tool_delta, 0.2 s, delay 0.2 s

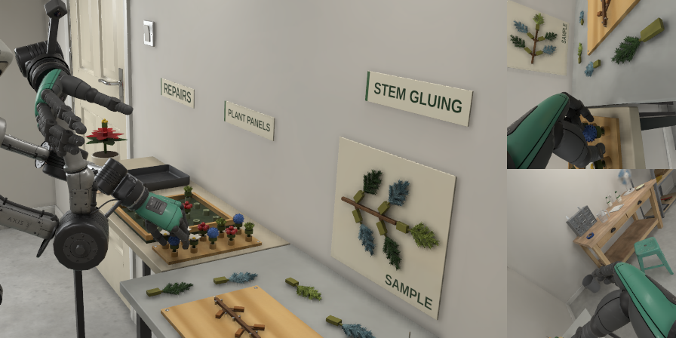R -210 190 870, 88 35 -31, -37 10 -92, 96, tips 15 -12 123, 21 106 124, 4 106 125, -13 107 122, -28 104 102. L -164 572 1316, 19 84 51, -94 0 34, 24, tips 16 -20 124, 15 -74 125, 6 -43 75, -10 -40 66, -21 -39 60. Base. Camera 1414, 1 28 96, 100 -3 0

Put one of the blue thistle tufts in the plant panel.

R500500500 L502500502500500500493t500494500i500505500m500500500r500501499l500500500 B500500500
